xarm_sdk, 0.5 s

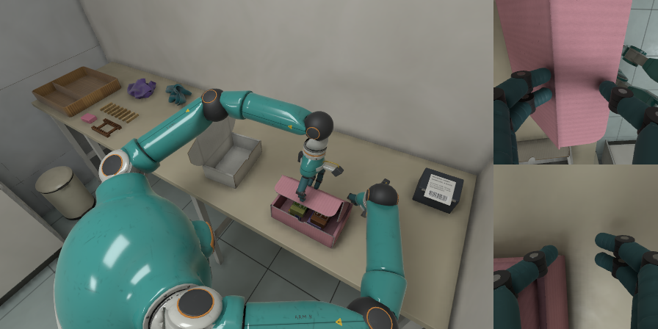R 664 -167 75, 37 32 -87, 34 -92 -19, 38, tips 0 -27 145, 12 28 146, -12 28 146. L 498 -69 195, -7 -2 -100, -94 -34 7, 50, tips 0 34 145, 12 -33 147, -12 -33 147. Base. Camera 109 -436 855, 33 62 -71, 83 -55 -10
right.set_servo_cartesian([663.9, -167.1, 75.2, -167.5, -27.0, 14.8])
right.set_gripper_position(258)
right.move_thumb(0.0, -27.5, 144.9)
right.move_index(11.5, 27.9, 146.4)
right.move_middle(-11.5, 28.0, 146.4)
left.set_servo_cartesian([498.0, -68.8, 195.3, 176.0, 0.3, -70.2])
left.set_gripper_position(336)
left.move_thumb(0.0, 33.6, 145.4)
left.move_index(11.5, -33.4, 146.7)
left.move_middle(-11.5, -33.2, 146.7)
base.move(0.0, 0.0, 0.0)

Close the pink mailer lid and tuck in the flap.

right.set_servo_cartesian([661.8, -135.5, 55.0, -167.7, -27.4, 14.7])
right.set_gripper_position(270)
right.move_thumb(0.0, -28.6, 145.1)
right.move_middle(-11.5, 28.5, 146.3)
left.set_servo_cartesian([497.8, -68.9, 194.6, 176.0, 0.3, -70.2])
left.set_gripper_position(337)
left.move_thumb(0.0, 34.6, 146.4)
left.move_index(11.5, -33.9, 146.6)
